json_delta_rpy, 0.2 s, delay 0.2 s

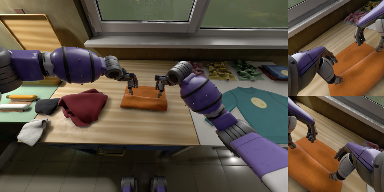R 534 -85 853, -14 17 -98, 99 4 -13, 50, tips 15 14 124, 21 79 126, 4 79 125, -13 80 121. L 551 62 852, -18 -13 -97, -95 28 14, 50, tips 15 -14 125, 21 -80 126, 4 -79 125, -13 -80 122. Base. Head 0 53. Camera 164 0 1293, 61 0 -79, 0 -100 0

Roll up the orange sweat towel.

{}
